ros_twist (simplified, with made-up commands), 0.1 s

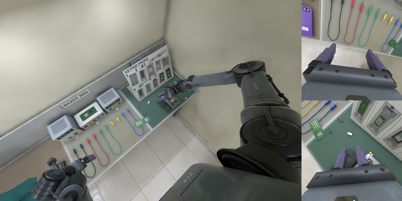R 455 -349 72, 37 54 -75, 82 -57 -1, 30. L 370 269 227, 12 -10 -99, 9 -99 11, 94. Base. Head -40 66. Camera 206 -38 891, 31 -26 -91, -64 -77 0

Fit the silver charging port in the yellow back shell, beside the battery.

right_twist: {linear: {x: 0.058, y: 0.090, z: -0.002}, angular: {x: 0.10, y: -0.08, z: -0.72}}
right_gripper: {position: 0.030}
left_twist: {linear: {x: 0.000, y: 0.000, z: 0.000}, angular: {x: 0.00, y: 0.00, z: 0.00}}
left_gripper: {position: 0.094}
cmd_vel: {linear: {x: 0.000, y: 0.000}, angular: {z: 0.00}}
head: {pan: 0.00, tilt: 0.00}
